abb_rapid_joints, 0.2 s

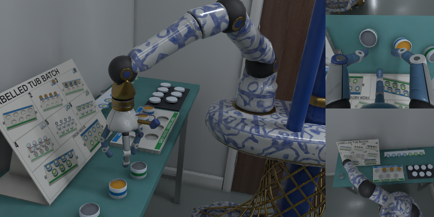R joints -63 51 -28 75 25 60 -25, 445 412 79, 0 -1 -100, 55 84 -1, 60, tips 0 -38 146, 33 19 146, -33 19 146. Torso joints 501. Base. Camera 216 1181 578, 15 -91 -40, -98 -18 6
MoveAbsJ [-63.4,51.5,-28.2,75.0,25.0,60.1,-25.1], vmax, fine, tool0;
g_MoveTo 60.0;
Set_thumb [0.0,-37.8,146.1];
Set_index [33.1,18.9,146.4];
Set_middle [-33.0,19.0,146.3];
Set_torso [501.0];
Set_base [0.0,0.0,0.0];

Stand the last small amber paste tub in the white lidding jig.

MoveAbsJ [-64.5,56.2,-27.8,65.1,25.5,64.5,-20.3], vmax, fine, tool0;
Set_thumb [0.0,-37.8,146.0];
Set_index [33.4,18.9,146.4];
Set_middle [-32.4,18.3,146.2];
Set_torso [500.2];
